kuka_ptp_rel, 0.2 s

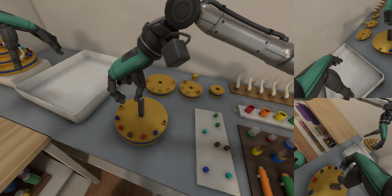R joints 101 36 -70 112 99 -72 -10, 432 29 172, 3 -3 -100, 6 100 -3, 22, tips 15 28 124, 24 65 125, 7 66 125, -10 40 66, -22 39 59. L joints 124 71 -90 96 106 -71 -12, 563 304 223, 0 0 -100, -79 61 0, 96, tips 15 12 123, 21 -106 124, 4 -106 125, -13 -107 122, -28 -104 102. Torso joints 148. Base. Head -3 31. Camera 200 -4 406, 70 -5 -72, -5 -100 1

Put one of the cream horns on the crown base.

R: PTP_REL {A1 0.69, A2 4.80, A3 2.11, A4 -0.76, A5 1.58, A6 -3.91, A7 -3.33}
R: GRIP(22.8)
L: PTP_REL {A1 -0.02, A2 0.01, A3 0.00, A4 -0.06, A5 0.04, A6 0.01, A7 -0.08}
